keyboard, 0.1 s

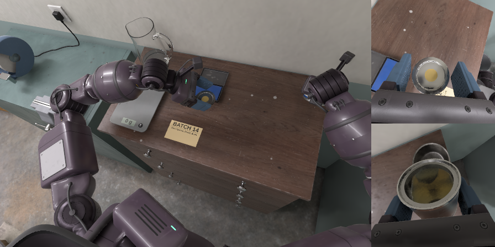R 307 678 404, 26 86 44, 86 1 -51, 71. L -48 605 385, 76 64 -9, -13 1 -99, 69. Camera 1713, -16 89 43, 98 18 0

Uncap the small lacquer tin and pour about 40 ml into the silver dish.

R> f1 k3 j2 x10 L> x10
